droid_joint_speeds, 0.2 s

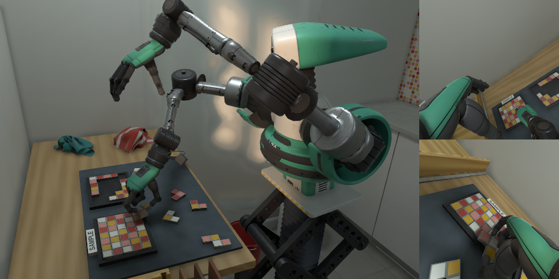R joints 103 49 -110 117 54 -52 66, 495 -90 49, -2 5 -100, 96 29 -1, 27, tips 16 18 107, 16 76 108, 7 44 63, -10 41 57, -22 41 51. L joints 131 5 -83 73 -94 96 -113, 489 -87 407, 0 0 -100, -100 0 0, 96, tips 15 12 123, 21 -106 124, 4 -106 125, -13 -107 122, -28 -104 102. Torso joints 257. Base. Camera 652 770 648, -36 -85 -39, -92 38 2

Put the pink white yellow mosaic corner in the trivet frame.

[0.31, 0.27, -0.34, -0.56, 1.65, 0.85, -2.59, 0.88, 0.000, 0.000, 0.000, 0.000, 0.000, 0.000, 0.000, 0.000, 0.000, 0.000, 0.005, -0.005, 0.000, 0.000, 0.000, 0.02, -0.01, 0.01, -0.03, 0.01, 0.01, -0.02, 0.00, 0.000, 0.000, 0.000, 0.000, 0.000, 0.000, 0.000, 0.000, 0.000, 0.000, 0.000, 0.000, 0.000, 0.000, 0.000, -0.010, 0.000, 0.000, 0.00]
